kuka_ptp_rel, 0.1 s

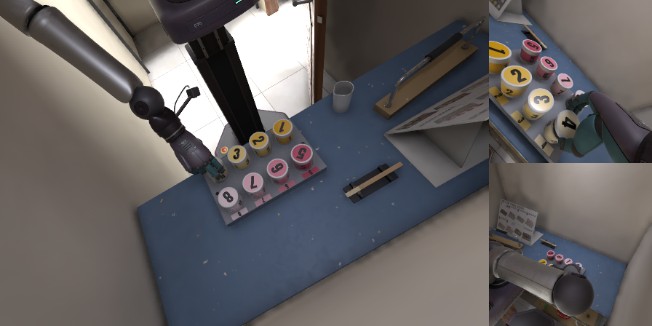R joints 91 77 43 119 25 -11 -117, 371 -186 108, 0 -1 -100, 97 24 0, 50, tips 15 15 124, 24 79 125, 6 80 125, -10 43 56, -22 42 51. Torso joints 878. Base. Camera 733 -88 697, -47 -2 -88, 43 87 -25

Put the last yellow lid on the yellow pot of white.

PTP_REL {A1 0.19, A2 0.46, A3 -0.19, A4 -0.34, A5 -0.26, A6 0.33, A7 -0.11}
GRIP(34.8)
